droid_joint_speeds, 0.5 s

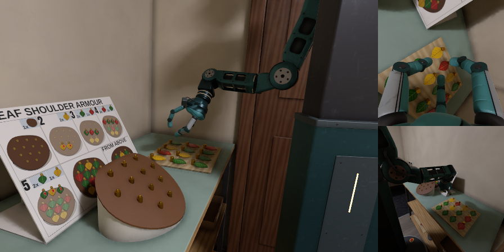R joints -63 10 83 37 -89 31, 202 445 146, 11 62 -77, 92 23 31, 42, tips 0 -30 153, 25 15 152, -26 15 153. Torso joints 845. Base. Camera -669 400 356, 98 0 -22, 1 -100 5

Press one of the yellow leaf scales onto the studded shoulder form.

[0.00, 0.00, 0.00, 0.00, 0.00, 0.00, 0.71, 0.000, 0.000, 0.000, 0.000, 0.000, 0.000, 0.000, 0.000, 0.000, 0.000, 0.033, 0.000, 0.000]
